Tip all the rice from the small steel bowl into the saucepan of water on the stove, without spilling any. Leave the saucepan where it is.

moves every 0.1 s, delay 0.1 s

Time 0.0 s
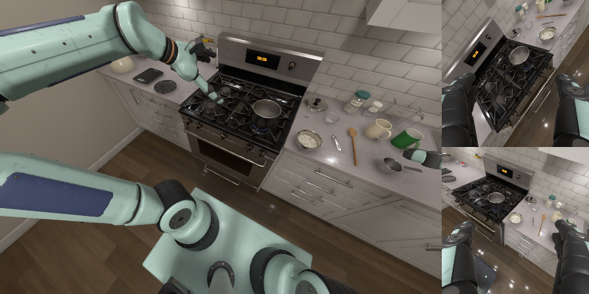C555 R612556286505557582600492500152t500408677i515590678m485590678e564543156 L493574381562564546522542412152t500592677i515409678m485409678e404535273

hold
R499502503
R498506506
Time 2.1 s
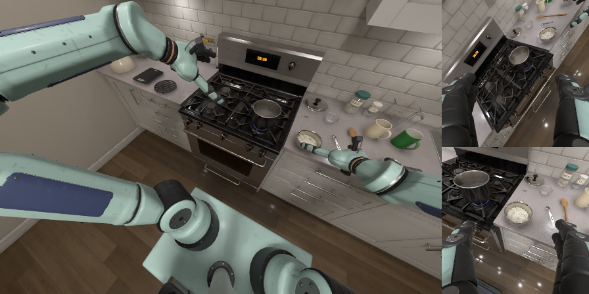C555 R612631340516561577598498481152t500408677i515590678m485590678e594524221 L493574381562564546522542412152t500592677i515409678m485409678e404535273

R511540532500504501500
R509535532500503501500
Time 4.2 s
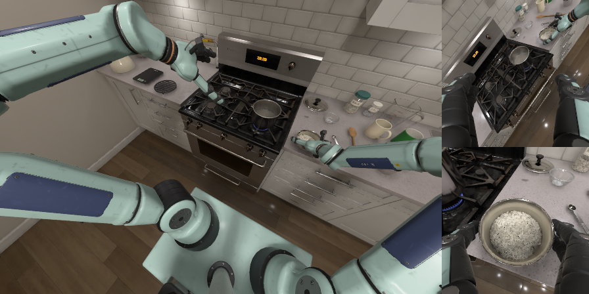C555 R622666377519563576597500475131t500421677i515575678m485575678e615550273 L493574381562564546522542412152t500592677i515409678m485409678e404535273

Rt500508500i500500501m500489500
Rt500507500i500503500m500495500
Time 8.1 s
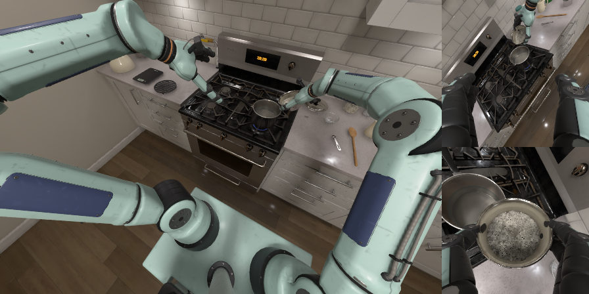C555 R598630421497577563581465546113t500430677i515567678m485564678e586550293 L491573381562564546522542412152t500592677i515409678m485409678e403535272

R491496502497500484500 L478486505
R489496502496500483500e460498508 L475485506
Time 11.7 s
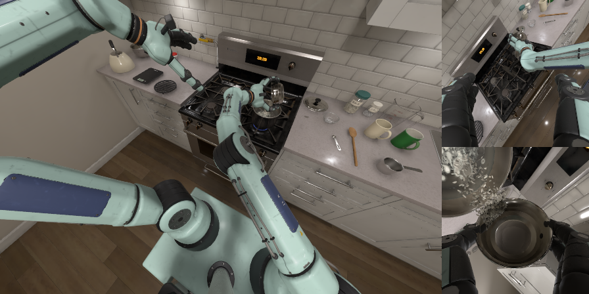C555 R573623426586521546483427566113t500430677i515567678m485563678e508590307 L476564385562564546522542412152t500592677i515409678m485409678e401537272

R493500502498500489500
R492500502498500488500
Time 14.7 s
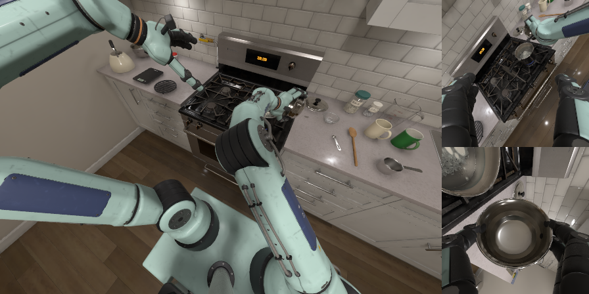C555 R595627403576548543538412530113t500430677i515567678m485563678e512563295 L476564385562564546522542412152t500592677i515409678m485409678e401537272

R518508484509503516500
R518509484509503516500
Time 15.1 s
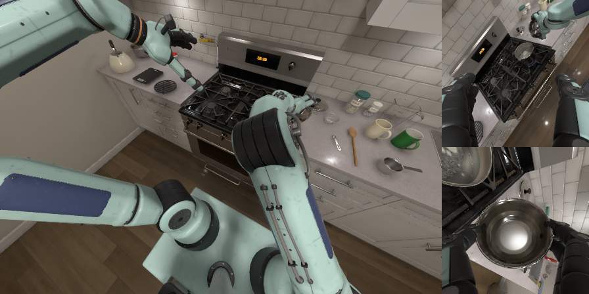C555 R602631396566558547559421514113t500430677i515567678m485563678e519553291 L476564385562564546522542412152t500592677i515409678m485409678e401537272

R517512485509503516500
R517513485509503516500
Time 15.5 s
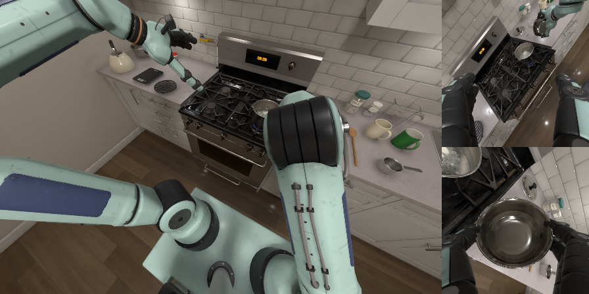C555 R609636390554565553576435501113t500430677i515567678m485563678e531544288 L476564385562564546522542412152t500592677i515409678m485409678e401537272

R515516487509502516500
R515517487509502516500
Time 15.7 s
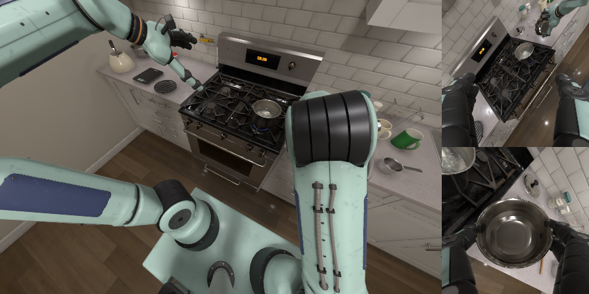C555 R612639387548567557583445494113t500430677i515567678m485563678e538541287 L476564385562564546522542412152t500592677i515409678m485409678e401537272

R514519487510503516500
R512520489510503516500
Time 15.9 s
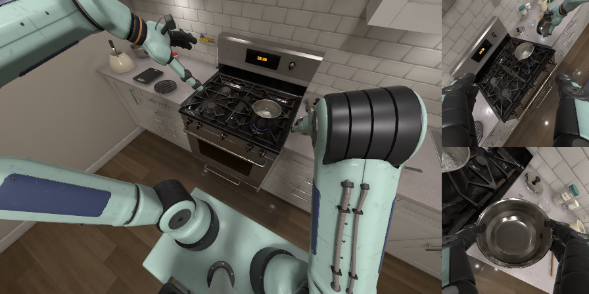C555 R615643384541568561589456489113t500430677i515567678m485563678e548539286 L476564385562564546522542412152t500592677i515409678m485409678e401537272

R511520490509503516500
R510521491509502516500e552501497
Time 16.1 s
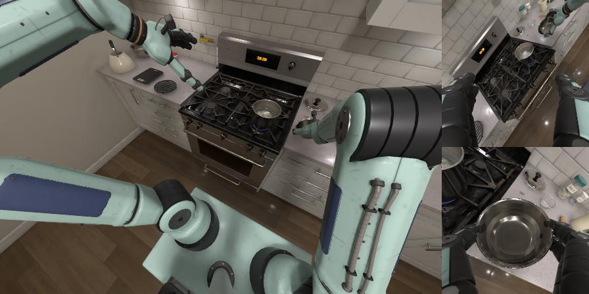C555 R618648382535567565593467484113t500430677i515567678m485564678e557537285 L476564385562564546522542412152t500592677i515409678m485409678e401537272

R509523492510502516500
R507524494510502516500
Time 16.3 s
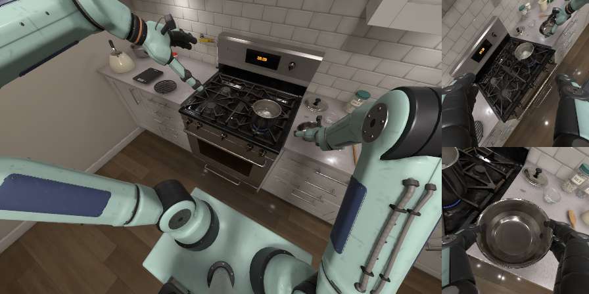C555 R620652380529566569596479480113t500430677i515567678m485564678e568538285 L476564385562564546522542412152t500592677i515409678m485409678e401537272

R505525495507502512500
R504524496504501508500
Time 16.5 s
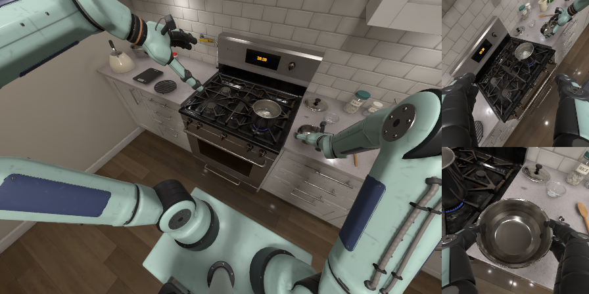C555 R621657379523564573597492476113t500430677i515567678m485564678e578540285 L476564385562564546522542412152t500592677i515409678m485409678e401537272

R501520498
R501513499
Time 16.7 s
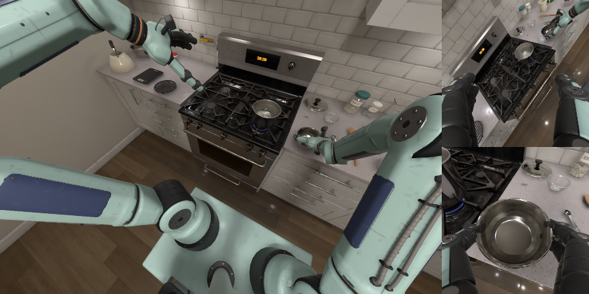C555 R622662378520563575597499475113t500430677i515567678m485564678e583543286 L476564385562564546522542412152t500592677i515409678m485409678e401537272

R500508499
R500504499
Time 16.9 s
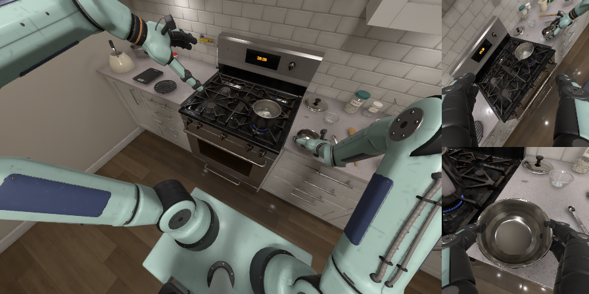C555 R622665378519563575597500475113t500430677i515567678m485564678e585545288 L476564385562564546522542412152t500592677i515409678m485409678e401537272

R500502500
hold
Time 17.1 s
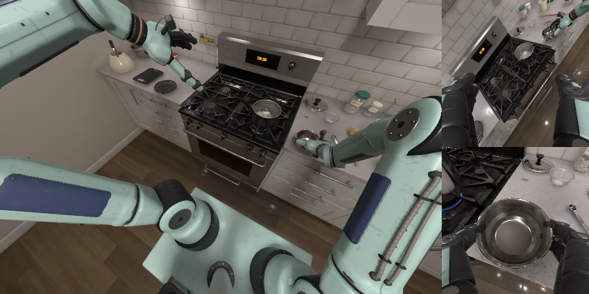C555 R622667378519563575597500475113t500430677i515567678m485564678e585545289 L476564385562564546522542412152t500592677i515409678m485409678e401537272

hold
Rt500511501i500489500m500490500
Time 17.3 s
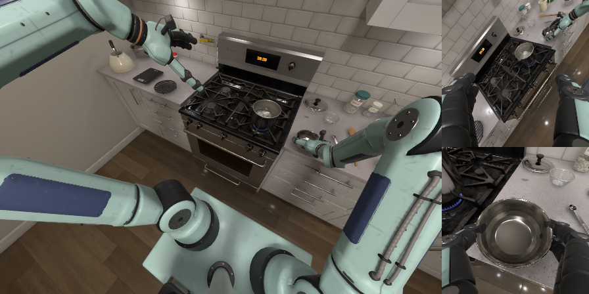C555 R622667378519563575597500475113t500430677i515567678m485564678e585545289 L476564385562564546522542412152t500592677i515409678m485409678e401537272

Rt500499500i500500501m500500501
Ri500501500m500501500
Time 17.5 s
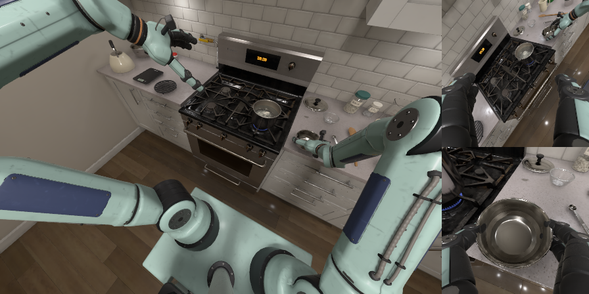C555 R622667378519563575597500475113t500429677i515567678m485564678e585545289 L476564385562564546522542412152t500592677i515409678m485409678e401537272

hold
Rt500500501i500501500m500501500
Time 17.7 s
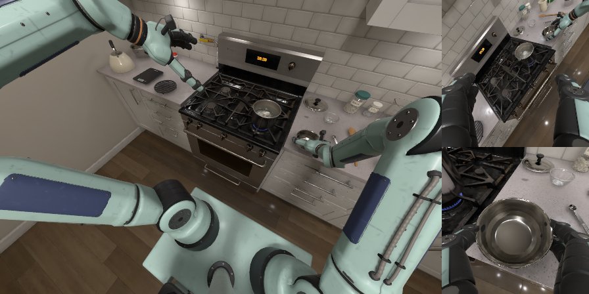C555 R622667378519563575597499475117t500428676i515569678m485565678e585545289 L476564385562564546522542412152t500592677i515409678m485409678e401537272

Rt500499500
Rt500496500i500504500m500505500
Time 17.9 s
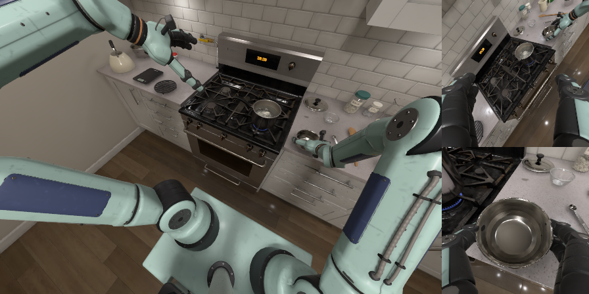C555 R622667378519563575597500475118t500427677i515569678m485566678e585545289 L476564385562564546522542412152t500592677i515409678m485409678e401537272

Rt500492500i500507500m500510500
Rt500494500
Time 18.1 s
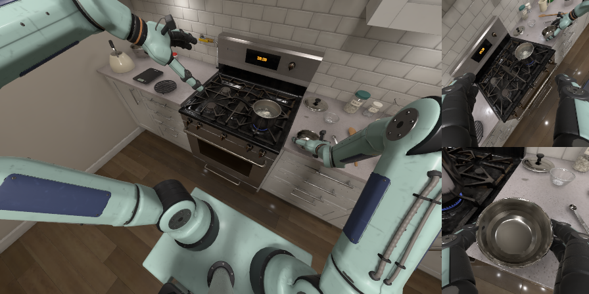C555 R622667378519563575597500475120t500426677i515570678m485567678e585545289 L476564385562564546522542412152t500592677i515409678m485409678e401537272

Rt500498500
Rt500502500
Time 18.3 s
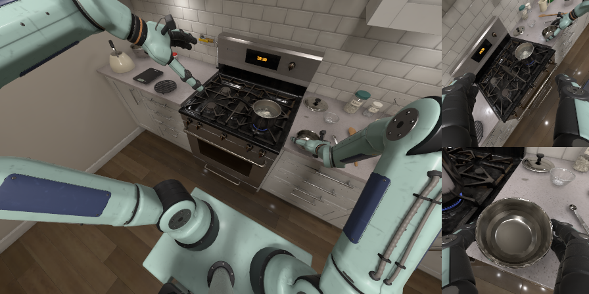C555 R622667378519563575597500475133t500420677i515576678m485575678e585545289 L476564385562564546522542412152t500592677i515409678m485409678e401537272

hold
R500499499t500499500i500502500m500502500
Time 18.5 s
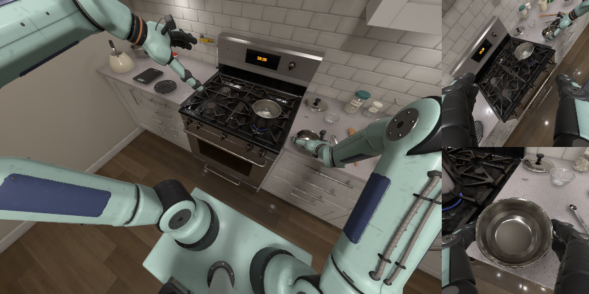C555 R622667378519563575597500475132t500421677i515576678m485576678e585545289 L476564385562564546522542412152t500592677i515409678m485409678e401537272

R499497497t500495500i500506500m500506500
R498493491t500491500i500509500m500509500e496493493
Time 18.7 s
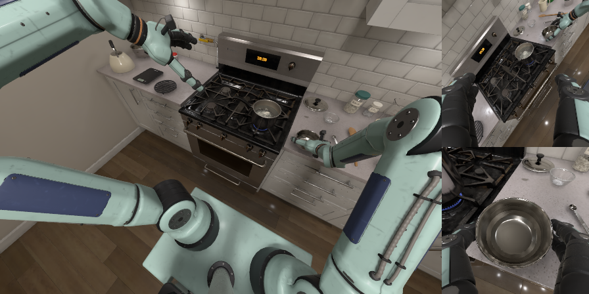C555 R622667378519563575597500475132t500422677i515576678m485576678e585545289 L476564385562564546522542412152t500592677i515409678m485409678e401537272

R496487484t500493501i500510500m500511500e496487486
R494479475t500494501i500509500m500509500e497480475
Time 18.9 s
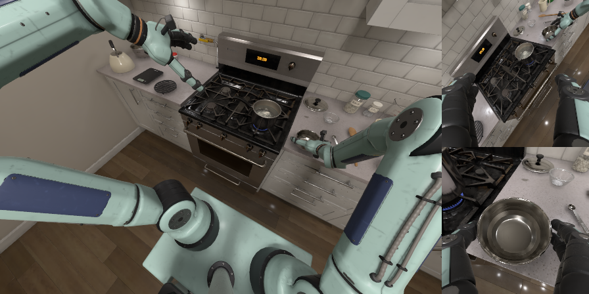C555 R622665376519563575597500475142t500417677i515582678m485582678e585544287 L476564385562564546522542412152t500592677i515409678m485409678e401537272

R492471467t500494500i500505500e496473463
R491468461e496470454
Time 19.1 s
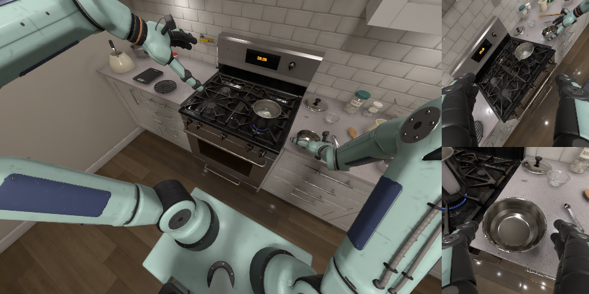C555 R620661371519563575597500475152t500413677i515589678m485589678e584540282 L476564385562564546522542412152t500592677i515409678m485409678e401537272

R489466459e497470448
R490468461e499474446
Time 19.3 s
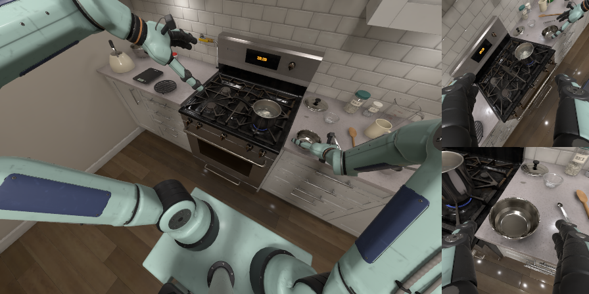C555 R619654363519563576597500475152t500409677i515591678m485591678e583533273 L476564385562564546522542412152t500592677i515409678m485409678e401537272

R492471466e500479448
R494478473e500486456
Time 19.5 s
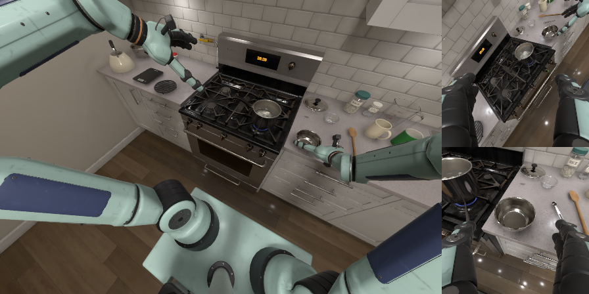C555 R616647354519562576597500475152t500408677i515591678m485591678e583527261 L476564385562564546522542412152t500592677i515409678m485409678e401537272

R495486482
R497493491
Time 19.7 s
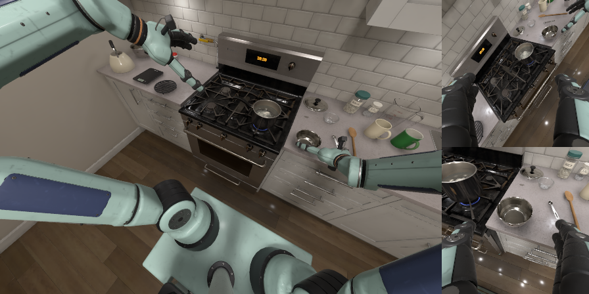C555 R615642348519562576597500475152t500408677i515591678m485591678e582524251 L476564385562564546522542412152t500592677i515409678m485409678e401537272

R499497497500500500500
hold
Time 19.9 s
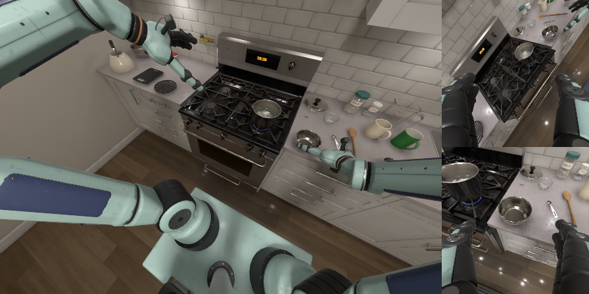C555 R614640346519563576597500476152t500408677i515591678m485591678e582523247 L476564385562564546522542412152t500592677i515409678m485409678e401537272

hold
hold
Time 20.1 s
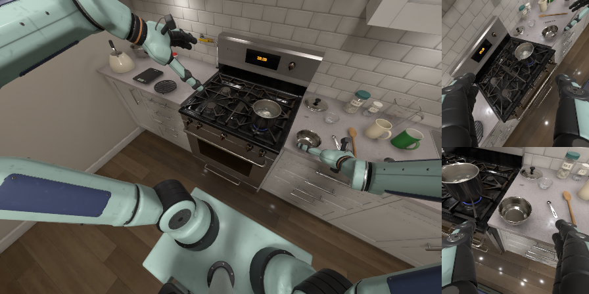C555 R614640345519563576597500476152t500408677i515591678m485591678e582523247 L476564385562564546522542412152t500592677i515409678m485409678e401537272

hold
hold
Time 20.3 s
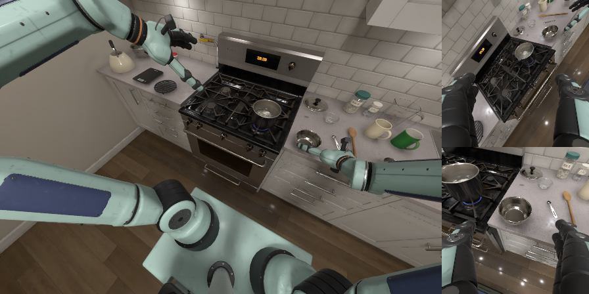C555 R614640345519563576597500475152t500408677i515591678m485591678e582523247 L476564385562564546522542412152t500592677i515409678m485409678e401537272

hold
hold
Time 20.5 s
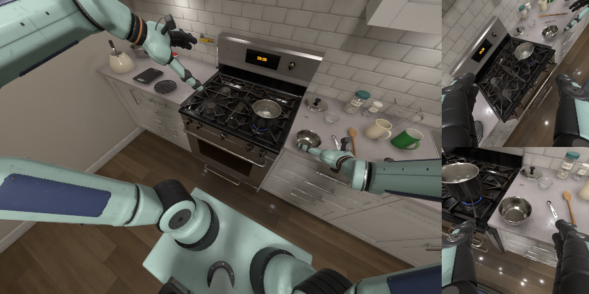C555 R614640345519563576597500475152t500408677i515591678m485591678e582523247 L476564385562564546522542412152t500592677i515409678m485409678e401537272

hold
hold
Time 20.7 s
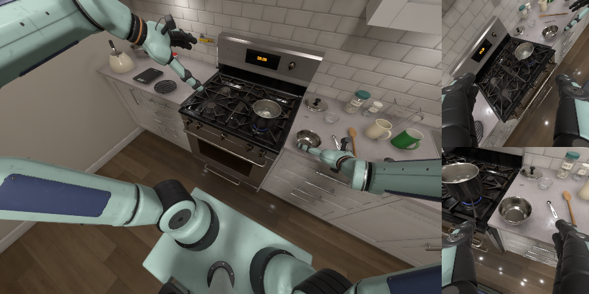C555 R614640345519563576597500475152t500408677i515591678m485591678e582523247 L476564385562564546522542412152t500592677i515409678m485409678e401537272

hold
hold
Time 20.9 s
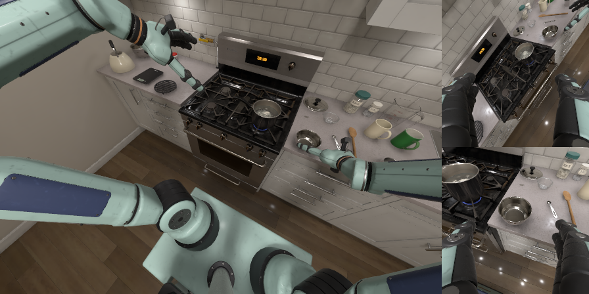C555 R614640345519563576597500475152t500408677i515591678m485591678e582523247 L476564385562564546522542412152t500592677i515409678m485409678e401537272

hold
hold
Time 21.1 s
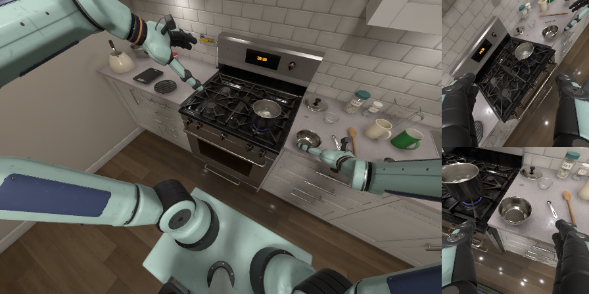C555 R614640345519563576597500475152t500408677i515591678m485591678e582523247 L476564385562564546522542412152t500592677i515409678m485409678e401537272

hold
hold
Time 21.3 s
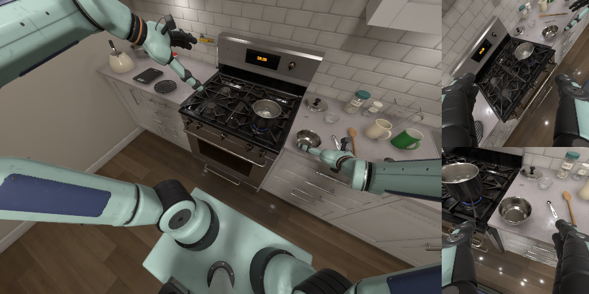C555 R614640345519563576597500475152t500408677i515591678m485591678e582523247 L476564385562564546522542412152t500592677i515409678m485409678e401537272

done
